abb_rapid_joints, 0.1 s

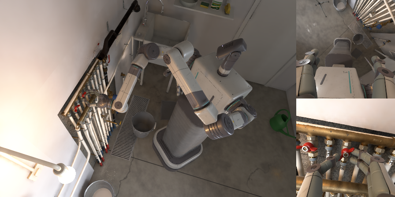R joints 115 14 -139 71 -144 82 16, 771 -325 1237, 71 -70 0, -69 -69 21, 24, tips 0 -22 146, 12 22 147, -12 18 147. L joints 118 7 -71 79 -66 115 -8, 335 -62 1436, 0 0 -100, 0 -100 0, 126, tips 0 75 145, 12 -74 147, -12 -74 147. Torso joints 372. Camera 833 389 2225, -34 -44 -83, -87 49 9
T_ROB_R: MoveAbsJ [114.8,14.1,-138.6,71.0,-144.3,82.5,15.7], vmax, fine, tool0;
T_ROB_R: g_MoveTo 24.4;
T_ROB_R: Set_thumb [0.0,-21.7,145.9];
T_ROB_R: Set_index [11.5,21.7,147.3];
T_ROB_R: Set_middle [-11.5,17.8,146.7];
T_ROB_L: MoveAbsJ [117.8,7.5,-70.8,79.5,-66.0,114.9,-8.0], vmax, fine, tool0;
T_ROB_L: g_MoveTo 126.1;
T_ROB_L: Set_thumb [0.0,75.1,145.4];
T_ROB_L: Set_index [11.5,-74.0,146.6];
T_ROB_L: Set_middle [-11.5,-74.1,146.5];
Set_torso [372.2];

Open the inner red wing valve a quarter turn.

T_ROB_R: MoveAbsJ [114.8,14.4,-138.3,71.2,-144.7,82.6,8.4], vmax, fine, tool0;
T_ROB_R: g_MoveTo 9.8;
T_ROB_R: Set_thumb [0.0,-13.7,143.9];
T_ROB_R: Set_index [11.5,9.7,143.3];
T_ROB_R: Set_middle [-11.5,18.2,146.8];
T_ROB_L: MoveAbsJ [117.9,7.5,-70.7,79.4,-65.9,114.9,-8.0], vmax, fine, tool0;
